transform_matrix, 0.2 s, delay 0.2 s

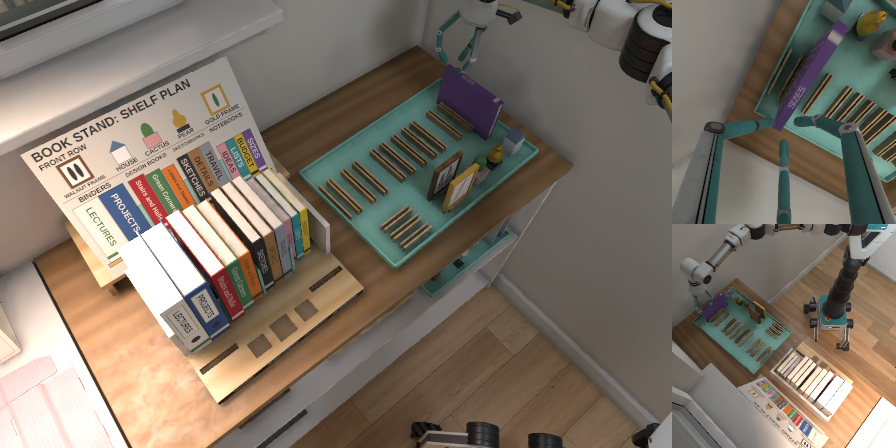R 331 -906 166, 12 -9 -99, 64 77 0, 35, tips 0 -24 199, 21 12 200, -21 12 199. Base. Camera 456 120 1007, 9 -51 -85, -99 -17 0
matrix: -0.761 0.639 0.116 0.331 0.631 0.770 -0.095 -0.906 -0.150 0.001 -0.989 0.166; gripper: 0.035; thumb: 0.000 -0.024 0.199; index: 0.021 0.012 0.200; middle: -0.021 0.012 0.199
base: 0.000 0.000 0.000

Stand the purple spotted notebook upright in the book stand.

matrix: -0.762 0.638 0.108 0.331 0.630 0.770 -0.104 -0.906 -0.150 -0.011 -0.989 0.137
